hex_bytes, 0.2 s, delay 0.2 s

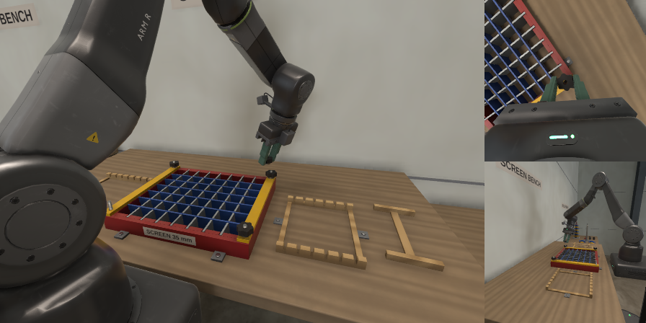R 68 238 634, -24 93 27, 74 0 67, 31. Base. Camera 345, -1 36 93, 100 2 0

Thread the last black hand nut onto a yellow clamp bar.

9E25CB8BD98D7FD417CD8800800800
